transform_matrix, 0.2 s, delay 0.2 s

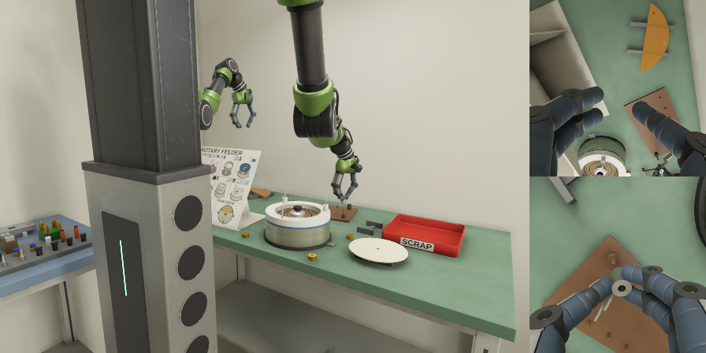R 635 -103 98, -6 4 -100, -86 51 7, 6, tips 0 -12 145, 12 12 146, -12 11 147. L 611 360 353, 0 0 -100, 91 -42 0, 27, tips 0 22 145, 12 -22 147, -12 -21 147. Base. Camera -461 -539 409, 79 58 -20, 59 -81 -1
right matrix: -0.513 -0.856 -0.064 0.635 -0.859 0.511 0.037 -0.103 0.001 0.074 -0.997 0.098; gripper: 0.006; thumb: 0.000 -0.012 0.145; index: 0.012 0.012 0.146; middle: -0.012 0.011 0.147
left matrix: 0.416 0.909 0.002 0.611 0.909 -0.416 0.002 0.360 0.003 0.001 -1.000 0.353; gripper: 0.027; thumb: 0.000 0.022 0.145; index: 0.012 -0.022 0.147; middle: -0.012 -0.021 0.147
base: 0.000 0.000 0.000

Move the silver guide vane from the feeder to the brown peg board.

right matrix: -0.467 -0.883 -0.055 0.636 -0.884 0.463 0.067 -0.105 -0.033 0.080 -0.996 0.087; gripper: 0.000; thumb: 0.000 -0.001 0.141; index: 0.012 0.005 0.144; middle: -0.012 0.002 0.143
left matrix: 0.416 0.909 0.001 0.612 0.909 -0.416 0.003 0.360 0.003 0.000 -1.000 0.353; thumb: 0.000 0.023 0.146
